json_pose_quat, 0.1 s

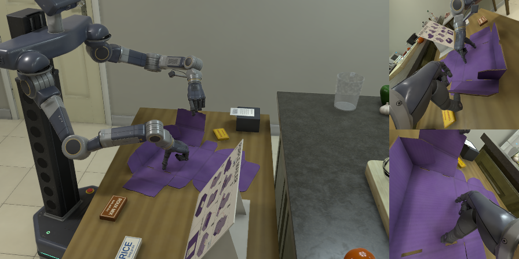R 590 -50 13, -6 4 -100, 51 86 1, 69, tips 16 -12 122, 16 102 125, 6 43 75, -10 40 66, -22 38 60. L 569 178 124, 8 -15 -99, -45 88 -17, 31, tips 16 -15 108, 16 -79 109, 6 -43 74, -10 -40 66, -21 -39 60. Base. Camera 1214 -1364 1008, -33 80 -50, 92 38 0
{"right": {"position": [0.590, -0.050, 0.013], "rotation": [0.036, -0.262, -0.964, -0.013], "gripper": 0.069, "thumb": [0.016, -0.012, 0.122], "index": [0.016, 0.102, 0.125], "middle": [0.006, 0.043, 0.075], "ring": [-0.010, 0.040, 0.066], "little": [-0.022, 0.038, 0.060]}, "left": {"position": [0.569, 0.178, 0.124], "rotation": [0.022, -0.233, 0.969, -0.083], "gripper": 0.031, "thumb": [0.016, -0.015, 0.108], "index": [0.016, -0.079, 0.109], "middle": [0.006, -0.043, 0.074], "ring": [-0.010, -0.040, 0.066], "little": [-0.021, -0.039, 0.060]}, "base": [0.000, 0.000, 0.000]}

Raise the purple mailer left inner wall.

{"right": {"position": [0.586, -0.051, -0.001], "rotation": [0.044, -0.263, -0.964, -0.002], "gripper": 0.054, "thumb": [0.018, -0.008, 0.123], "index": [0.016, 0.092, 0.127], "ring": [-0.010, 0.041, 0.066], "little": [-0.021, 0.038, 0.060]}, "left": {"position": [0.570, 0.175, 0.123], "rotation": [0.022, -0.234, 0.968, -0.084], "thumb": [0.016, -0.016, 0.107]}}
